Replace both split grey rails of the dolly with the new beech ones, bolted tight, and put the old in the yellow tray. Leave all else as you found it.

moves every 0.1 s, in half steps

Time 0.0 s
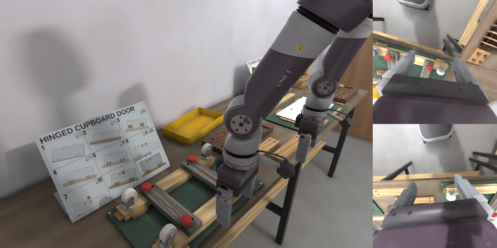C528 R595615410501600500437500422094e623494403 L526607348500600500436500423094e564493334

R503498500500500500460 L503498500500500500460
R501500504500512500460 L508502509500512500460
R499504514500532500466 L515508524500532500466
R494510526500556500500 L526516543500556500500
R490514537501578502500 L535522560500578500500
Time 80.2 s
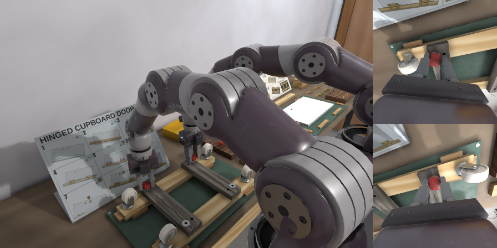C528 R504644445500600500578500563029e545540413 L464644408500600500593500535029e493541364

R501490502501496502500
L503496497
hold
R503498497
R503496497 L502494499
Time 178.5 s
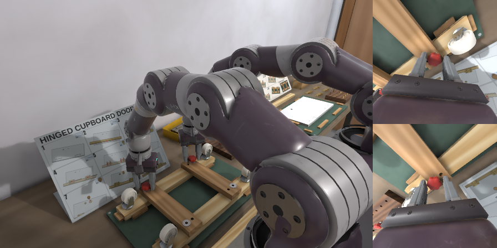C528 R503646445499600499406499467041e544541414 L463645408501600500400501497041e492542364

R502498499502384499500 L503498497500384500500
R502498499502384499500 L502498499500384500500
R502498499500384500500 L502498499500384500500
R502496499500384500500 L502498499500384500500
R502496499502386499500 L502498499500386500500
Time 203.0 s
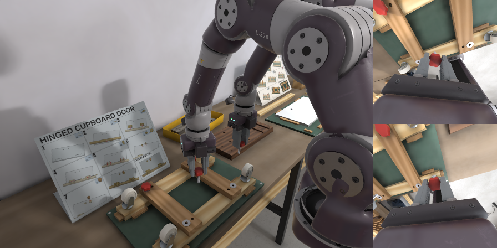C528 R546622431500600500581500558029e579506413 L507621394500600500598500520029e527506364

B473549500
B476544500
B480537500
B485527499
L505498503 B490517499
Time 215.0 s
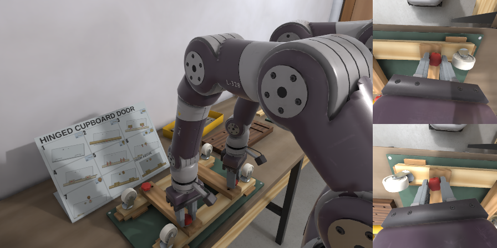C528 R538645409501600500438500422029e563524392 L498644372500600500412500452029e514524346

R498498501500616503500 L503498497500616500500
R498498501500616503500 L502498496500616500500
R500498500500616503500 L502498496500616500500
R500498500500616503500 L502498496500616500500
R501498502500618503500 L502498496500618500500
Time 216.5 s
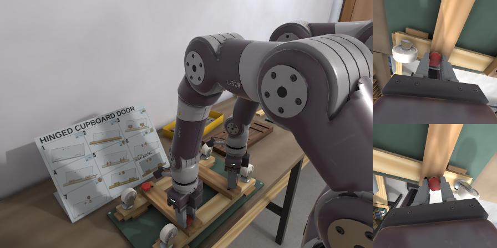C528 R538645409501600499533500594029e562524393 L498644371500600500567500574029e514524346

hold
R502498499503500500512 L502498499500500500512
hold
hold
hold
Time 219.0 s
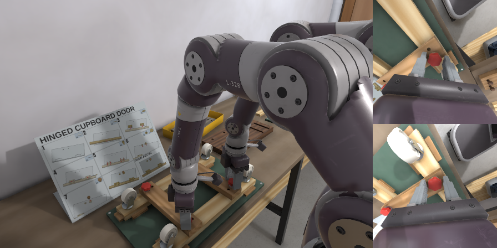C528 R538645409500600499545499411041e563524393 L498644371500600500507500400041e513524346

R502498499501382502500 L502498499500382500500
R502498499501384502500 L500498500500384500500
R502500499502386499500 L500498500501386502500
R502500499502384499500 L502498499501384502500
R502498499500392500500 L502498499500392500500
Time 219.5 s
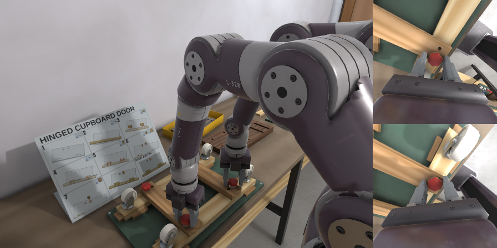C528 R538646409501600500600499499041e563525392 L498644372500600500591500459041e513524346

R502498499501434502500 L502498499500434500500
R502498499501476502460 L502500499500476500460
hold
hold
R502498499
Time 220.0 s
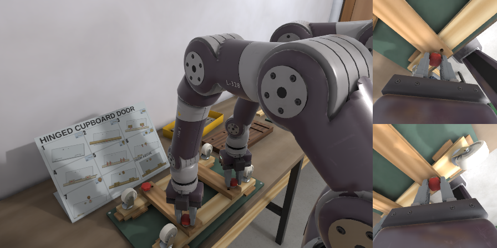C528 R538645409500600500598500519029e563525392 L498644372500600500598500478029e513524346

R502498499500510500500 L502498499500508500500
R502498499500550500500 L502498499500548500500
R502498499500592500500 L502498499500592500500
R502498499498612501500 L502498499500614500500
R502498499498616501500 L502498499500616500500
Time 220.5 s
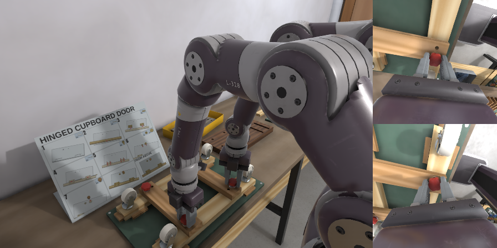C528 R538645409500600500588500452029e563524392 L498644372500600500562500422029e513524346

R502498499498616501500 L502498499500616500500
R502498499498616501500 L502498499500616500500
R500498500498616501500 L502498499500616500500
R500498500498614501500 L502498499500616500500
R500498500500616503500 L502498499500616500500
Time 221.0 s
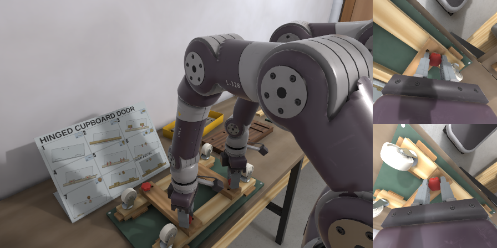C528 R538645409501600500498500400029e562525392 L498644372500600500459500409029e513524346

R500498500500616503500 L502498499500614500500
R500498500500614503500 L502498499500614500500
R500498500500616503500 L502498499499616498500
R500498500500618503500 L502498499499618498500
R500498500500616503500 L502498499500616500500
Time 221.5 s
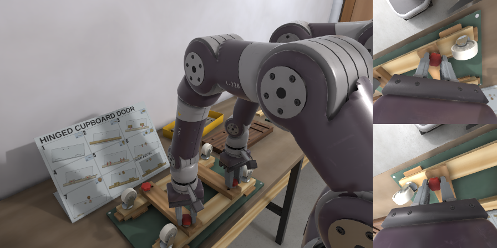C528 R538646409501600500410501456029e562525393 L498645372500600500400500494029e513524346

R500498500500614503500 L502498499500614500500
R500498500500616503500 L502498499500616500500
R500498500501616502500 L502498499500616500500
R500498500501616502500 L502498499500616500500
R501498502501614502500 L502498499500616500500
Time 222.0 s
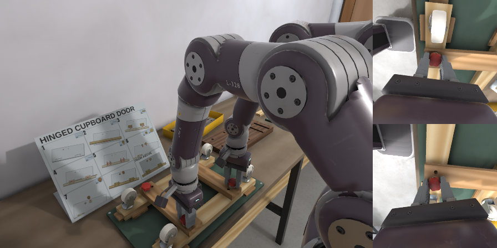C528 R538646409501600500419501559029e562525393 L498645372500600500449500586029e514524346

R501498502501616502500 L502498499500616500500
R501498502501616502500 L502498499500614500500
R503498500501616502500 L502498499500616500500
R503498500501616502500 L502498499500616500500
R502498499501608502500 L502498499500608500500
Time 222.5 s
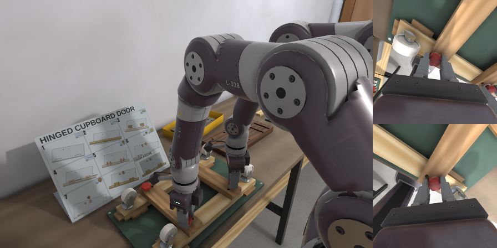C528 R538646409500600500514500599029e562525393 L498645372500600500551500586029e513524346

R502498499501568502500 L500498497500568500500
L502498499500526500500
hold
hold
R502498499501500502512 L502498499500498500512
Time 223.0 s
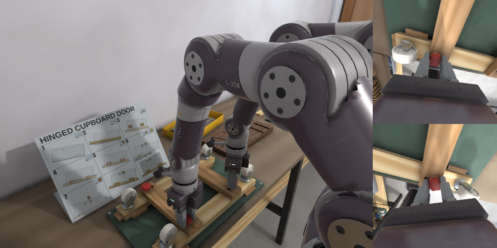C528 R538646409500600500533500594029e562525393 L498645372500600500568500573030e513524346

hold
hold
hold
R502498499502492499500 L500498497500492500500
R502498499502452499500 L500498497500452500500
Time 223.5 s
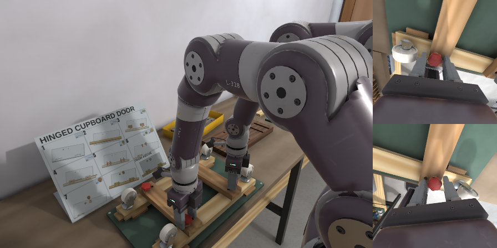C528 R538646409500600500527499596041e562525392 L498645372500600500562500578041e513524346

R502500499500408500500 L502498499500410500500
R502500499500388500500 L502498499500388500500
R502498499500384500500 L502498499500384500500
R502498499500384500500 L502498499500384500500
R502498499500384500500 L502498499500384500500
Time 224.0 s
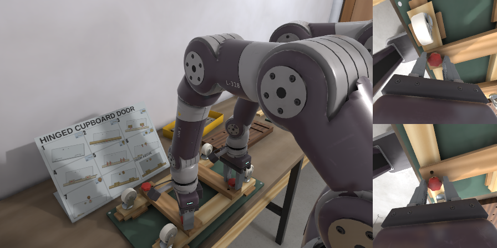C528 R538646409500600500430500571041e562525393 L498645372500600500463500593041e513524346

R502498499502384499500 L502498499500384500500
R500498500503386500500 L502498499500384500500
R502498499500386500500 L502498499500386500500
R502498499500386500500 L502498499500386500500
R502498499500384500500 L502498499500384500500
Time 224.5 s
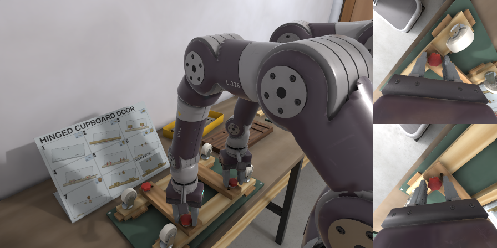C528 R538646409499600500404499471041e562525393 L498645372500600500401500511041e513524346

R502498499502382499500 L502498499500384500500
R502498499502382499500 L502498499500384500500
R502498499500384500500 L502498499500384500500
R502498499500384500500 L502498499500382500500
R502498499502386499500 L502498499500384500500
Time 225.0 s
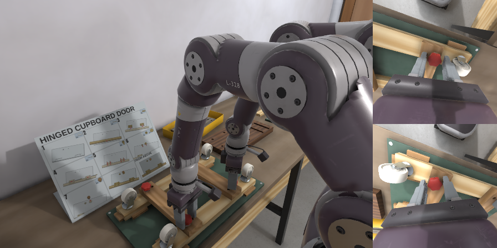C528 R538646409500600499482499402041e563525393 L498644372500600500445500417041e513524346

R502498499502384499500 L502498499500384500500
R502500499500384500500 L502498499500384500500
R502500499500384500500 L502498499500384500500
R502498499503384500500 L502498499501386502500
R502496499503384500500 L502498499501384502500
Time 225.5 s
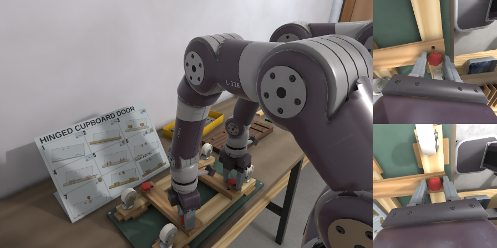C528 R538646409500600500579500439041e563525393 L498644372500600500548500412041e513524346

R502498499500386500500 L502498499500386500500
R502498499500384500500 L502498499500384500500
R502498499500392500500 L500498500501392502500
R502498499500432500500 L502498499501432502500
R502498499500476500460 L502498499500476500460
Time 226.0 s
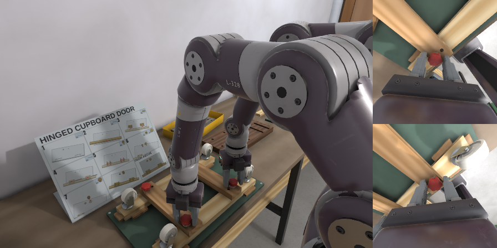C528 R538646409501600499598500519039e563525393 L498644372500600500598500478036e513524346

L502498499
hold
hold
R502498499501510502500 L502498499500510500500
R502498499501550502500 L502498499500550500500
R502498499500592500500 L502498499500592500500
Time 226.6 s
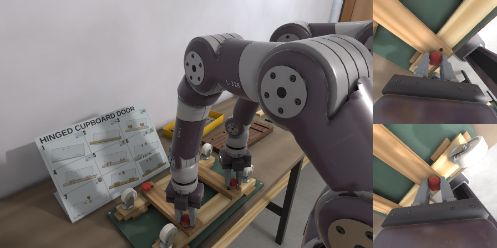C528 R538646409500600499600500503029e563525393 L498644372500600500593500463029e513524346

R502498499500610500500 L502498499500610500500
R502498499500616500500 L502498499500616500500
R502498499500618500500 L502498499500618500500
R502498499500616500500 L502498499500616500500
R500500500500616500500 L502498499500616500500
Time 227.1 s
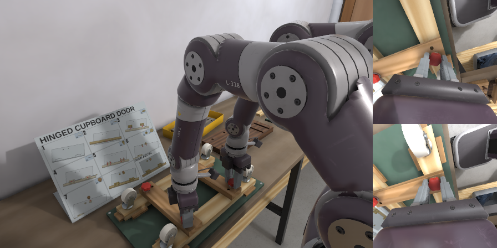C528 R538646409500600500550500413029e563525393 L498644372500600500512500401029e513524346

R500500500498614501500 L502498499500614500500
R500500500498614501500 L502498499500614500500
R500500500498614501500 L502498499500614500500
R500500500498614501500 L503498497500614500500
R500500500498616501500 L503498497500616500500
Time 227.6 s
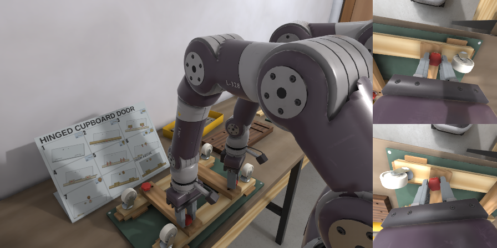C528 R538646409500600500447500415029e562525393 L498645372500600500418500443029e513524346

R500500500500616503500 L502498496499616498500
R500500500500616503500 L500498497500616500500
R500500500500616503500 L500498497500614500500
R500500500500616503500 L500498497500616500500
R500500500500614503500 L500498497500616500500
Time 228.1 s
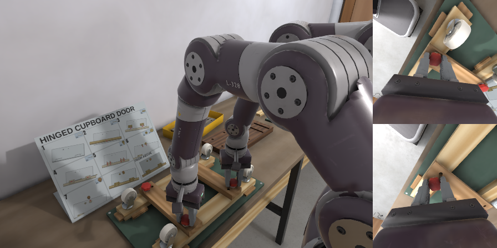C528 R538646409501600500400501509029e562525392 L498645372500600500412500547029e513524346

R500500500500614503500 L500498497500614500500
R501500502500616503500 L500498497500614500500
R501500502500618503500 L500498497500616500500
R503500500500616503500 L500498497500616500500
R503500500501616502500 L500498497500618500500
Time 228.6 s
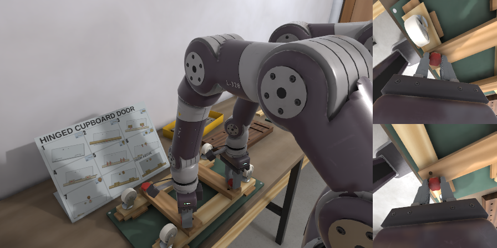C528 R538646409501600500461501592029e562525393 L498645372500600500500500600029e513524346

R502500499501616502500 L500498497500618500500
R502500499501608502500 L500498497500608500500
R502500499501566502500 L500498497500566500500
R502500499501524502500 L502498499500524500500
hold
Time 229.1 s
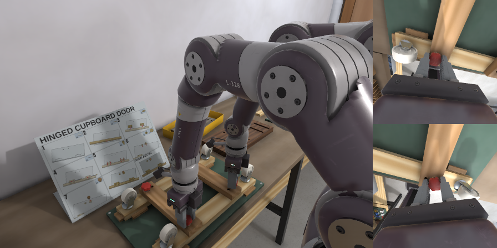C528 R538646409501600500533500594029e562525393 L498645372500600500568500574029e513524346

hold
R502500499501500502512 L502498499500500500512
hold
hold
hold
